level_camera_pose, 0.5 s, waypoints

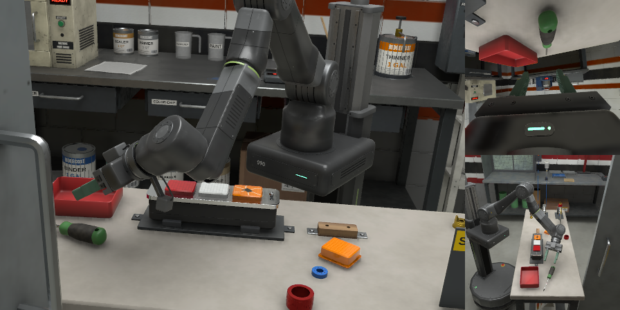R -250 438 943, -76 55 34, -41 0 -91, 56. Base. Camera 546, 2 36 93, 100 -5 0
R438609486424555534459500409056 B500500500

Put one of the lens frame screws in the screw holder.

R460607502471595512463500407023
